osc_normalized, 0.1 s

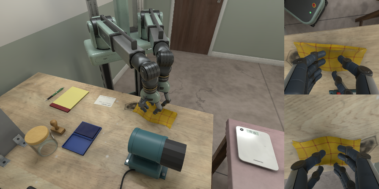R 635 -116 926, -9 7 -99, -81 -59 3, 30, tips 0 -24 145, 12 23 146, -12 23 147. L 610 -60 926, 4 -10 -99, 81 58 -3, 30, tips 0 24 145, 12 -23 146, -12 -23 146. Camera 1083 -356 1482, -68 30 -67, 41 91 -2

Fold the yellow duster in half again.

[0.000, 0.000, 0.000, 0.000, 0.000, 0.000, 0.52, 0.000, 0.000, 0.000, 0.000, 0.000, 0.000, 0.000, 0.000, 0.000, 0.000, 0.000, 0.000, 0.000, 0.000, 0.000, 0.52, 0.000, 0.000, 0.000, 0.000, 0.000, 0.000, 0.000, 0.000, 0.000]
